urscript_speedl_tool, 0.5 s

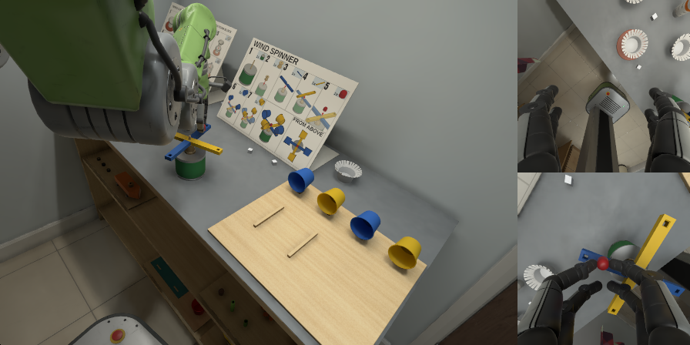R -120 444 719, 0 100 0, 0 0 -100, 14, tips 18 -16 146, 18 15 146, -18 12 145, -18 -10 145. L -427 334 771, 0 100 0, 100 0 8, 126, tips 18 74 147, 18 -74 147, -18 -74 147, -18 74 147. Base. Camera 568, 8 63 77, 99 -12 0

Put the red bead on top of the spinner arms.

speedl(in_tool([0.000, 0.002, -0.027, 0.00, 0.00, 0.15]), a=5) # right
rq_move(255) # right
set_thumb([0.000, 0.007, -0.002]) # right
set_index([0.000, -0.010, -0.002]) # right
set_middle([0.000, -0.009, -0.003]) # right
set_ring([0.000, 0.007, -0.002]) # right
speedl(in_tool([0.000, 0.000, 0.000, 0.00, 0.00, 0.00]), a=5) # left
rq_move(0) # left
set_thumb([0.000, 0.000, 0.000]) # left
set_index([0.000, 0.000, 0.000]) # left
set_middle([0.000, 0.000, 0.000]) # left
set_ring([0.000, 0.000, 0.000]) # left
set_base([0.000, 0.000, 0.000])
